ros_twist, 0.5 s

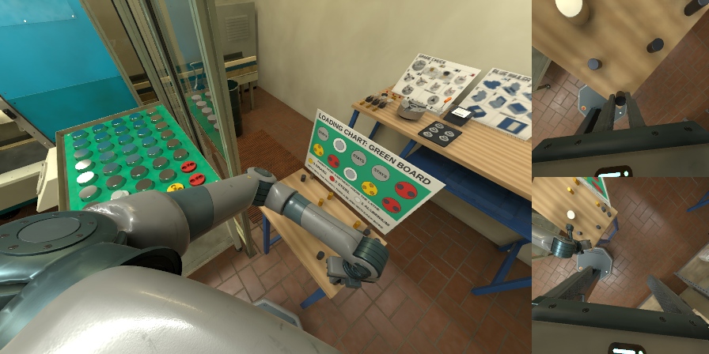R 333 -361 484, 0 0 -100, 0 -100 0, 128. L 351 -132 49, 1 0 -100, 29 -96 1, 23. Base. Head 25 50. Camera 125 29 763, 58 27 -77, 42 -91 0

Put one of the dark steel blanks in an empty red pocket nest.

right_twist: {linear: {x: 0.000, y: 0.000, z: 0.000}, angular: {x: 0.00, y: 0.00, z: 0.00}}
right_gripper: {position: 0.128}
left_twist: {linear: {x: 0.001, y: 0.000, z: 0.062}, angular: {x: 0.00, y: 0.00, z: 0.00}}
left_gripper: {position: 0.000}
cmd_vel: {linear: {x: 0.000, y: 0.000}, angular: {z: 0.000}}
head: {pan: 0.00, tilt: 0.00}
